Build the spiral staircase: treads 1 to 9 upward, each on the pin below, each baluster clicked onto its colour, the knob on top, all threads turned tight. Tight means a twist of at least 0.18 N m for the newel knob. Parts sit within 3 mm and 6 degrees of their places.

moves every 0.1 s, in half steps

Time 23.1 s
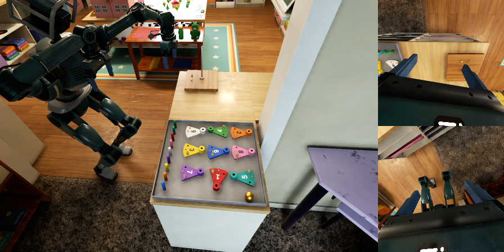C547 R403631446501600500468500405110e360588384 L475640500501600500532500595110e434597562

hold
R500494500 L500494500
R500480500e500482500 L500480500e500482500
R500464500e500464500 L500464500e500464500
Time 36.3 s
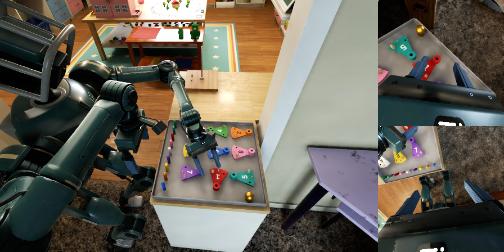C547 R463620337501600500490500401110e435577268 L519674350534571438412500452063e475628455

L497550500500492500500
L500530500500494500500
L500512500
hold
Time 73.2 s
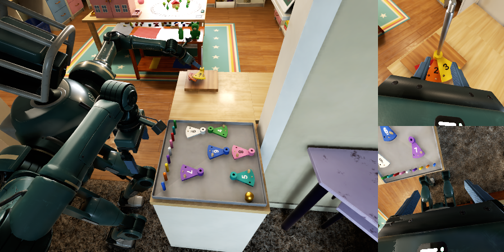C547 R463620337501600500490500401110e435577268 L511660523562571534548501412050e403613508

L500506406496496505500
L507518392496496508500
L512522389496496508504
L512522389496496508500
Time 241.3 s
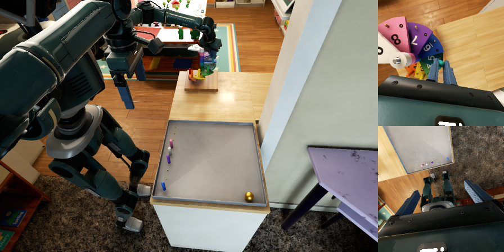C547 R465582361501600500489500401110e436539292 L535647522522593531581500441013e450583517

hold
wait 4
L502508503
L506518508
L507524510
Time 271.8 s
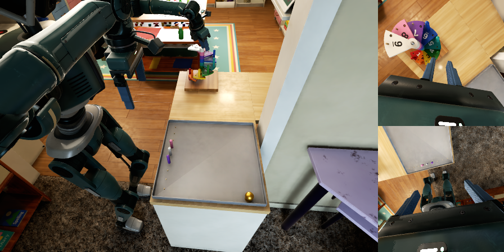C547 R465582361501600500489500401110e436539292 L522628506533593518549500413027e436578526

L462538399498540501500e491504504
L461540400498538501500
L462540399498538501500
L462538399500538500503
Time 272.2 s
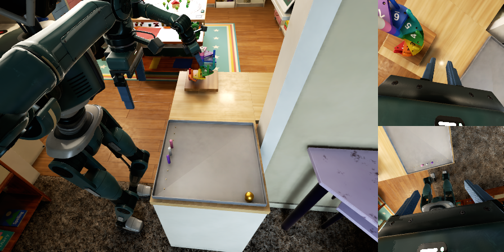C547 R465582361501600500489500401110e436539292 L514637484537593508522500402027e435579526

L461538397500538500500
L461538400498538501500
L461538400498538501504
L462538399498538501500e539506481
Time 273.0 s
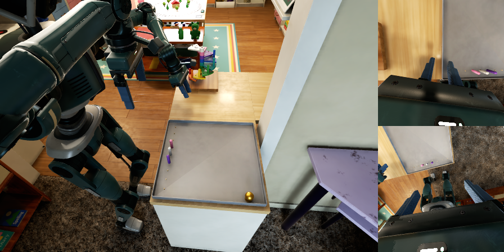C547 R465582361501600500489500401110e436539292 L497653441535593488466500406031e450585517

L461538400500538500503e557522450
L461536400499538498500e557522443
L459536398497538500500e555524440
L459538401498538501500
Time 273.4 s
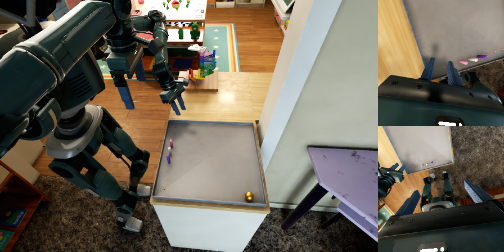C547 R465582361501600500489500401110e436539292 L489661419530593478441500419031e463590505

L459538401500538500505
L459536401500538500500
L459536401500538500500e540530416
L460536403498536501500e534526415
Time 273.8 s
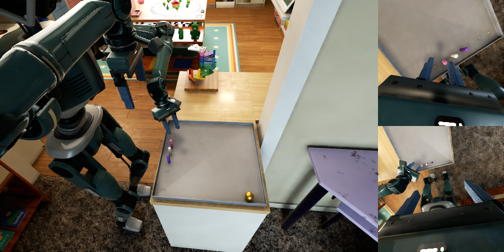C547 R465582361501600500489500401110e436539292 L480669397523593471421500439036e472597488

L462534409498536501500e526524418
L469530421500530500500e519522429
L474522437499524498500e512516442
L482516459497516500500
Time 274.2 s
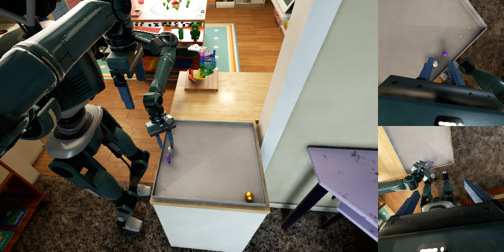C547 R465582361501600500489500401110e436539292 L474675382517593466410500457036e477602472

L489508476498510501500
L496504488
hold
hold
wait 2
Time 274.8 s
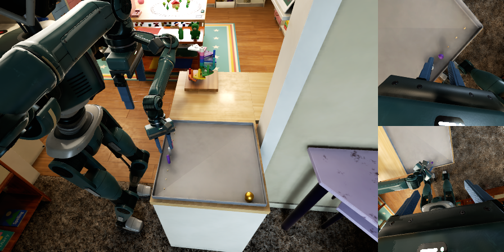C547 R465582361501600500489500401110e436539292 L473676379515593466409500459036e477603469

L502514496500500500497
L504530492502500499492
L505542486
L506544485
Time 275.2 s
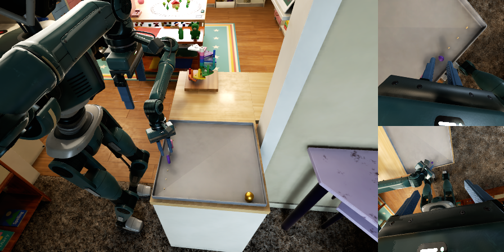C547 R465582361501600500489500401110e436539292 L474681378515593466409500459028e476606467

L504536489
L502522493
L500510497
L502504499500500500497
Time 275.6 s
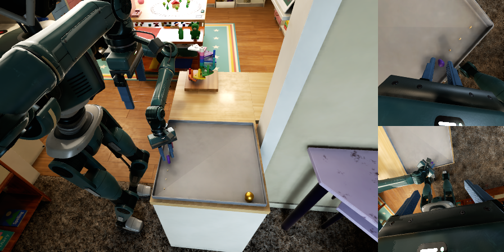C547 R465582361501600500489500401110e436539292 L474687376515593466409500459028e475609464

hold
L500500500498500501475
hold
hold
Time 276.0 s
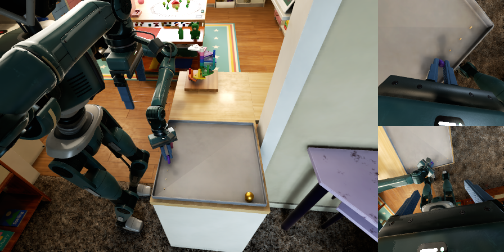C547 R465582361501600500489500401110e436539292 L474687376515593466409500459013e475609465

hold
hold
hold
L500482500
L500460500e511474502
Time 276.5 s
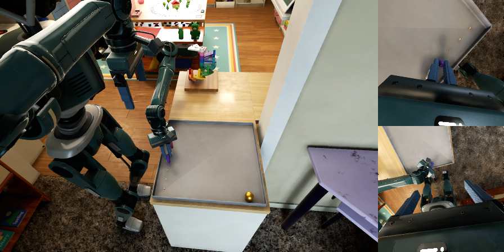C547 R465582361501600500489500401110e436539292 L474684376515593466409500459013e476609465

L500436500e516456505
L501420502e514454509
L504416512502496499500e511452519
L507426527502492499500
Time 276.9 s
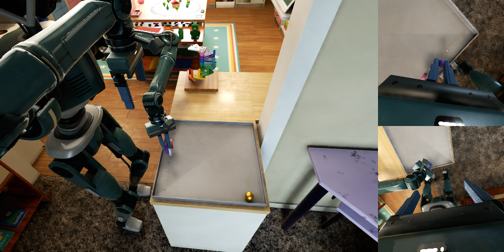C547 R465582361501600500489500401110e436539292 L475668378516593466410500457013e478599467

L519442553500482500500
L527456580500472500500
L531466599500466500500
L533470605500464500500e466474595
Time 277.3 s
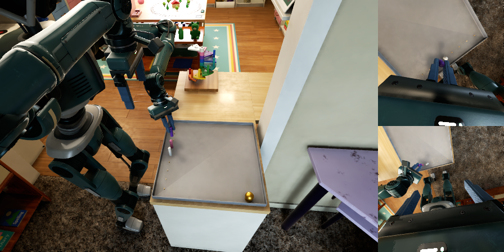C547 R465582361501600500489500401110e436539292 L480658395523593470420500439013e476593483

L533472605500464500500e459470590
L534472607501464502500
L534472607503464500500
L534472607502462499500
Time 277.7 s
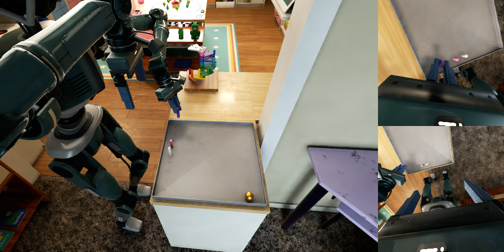C547 R465582361501600500489500401110e436539292 L488652418530593477440500420013e465587502

L534472607500462500500
L533470608500462500500e431474568
L534472609500464500500e430472560
L534472607501464502500
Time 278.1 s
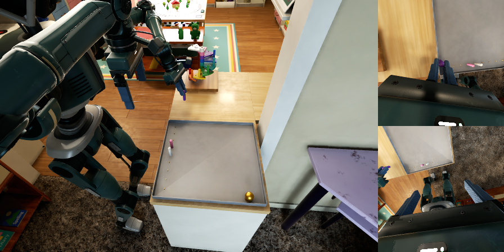C547 R465582361501600500489500401110e436539292 L495646442535593486464499407013e450582517

L534472607503462500500
L533470608502462499500
L533470608502464499500
L534472609500464500500
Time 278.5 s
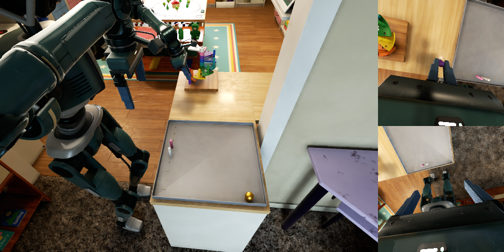C547 R465582361501600500489500401110e436539292 L502639465538593496490500400013e437580526

L534472609500462500500
L533472608501462502500
L531470606503464500500
L533470608502464499500
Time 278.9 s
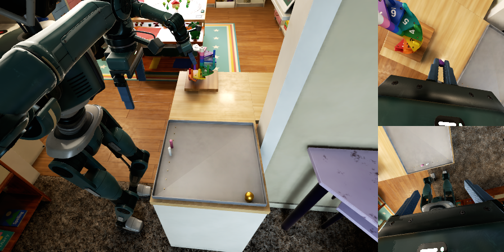C547 R465582361501600500489500401110e436539292 L509633489537593507518500402013e428579529

L534470609502462499500
L533472608500462500500
L531472609500464500500
L531470606502464499500
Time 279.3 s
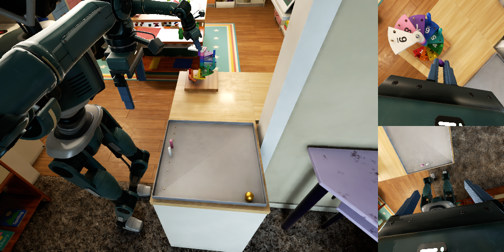C547 R465582361501600500489500401110e436539292 L515627512534593516544499410013e426579529

L531472606503462500500
Re499500498 L532478603503464500500e524490492
L536500595502464499500e532490489
L536522585502464499500
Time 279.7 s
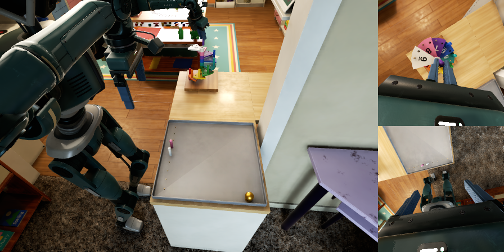C547 R465582361501600500489500401110e436539292 L522624534528593525567500426013e431577528

L537546570502466499500
L534558557502470499500
L529550539502478499500
L517534522502486499500
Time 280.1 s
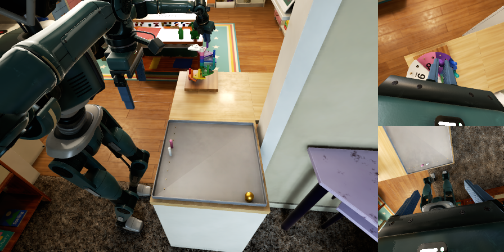C547 R465582361501600500489500401110e436539292 L529634545523593530580500440013e441579524

L509516508
hold
hold
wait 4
L502508503
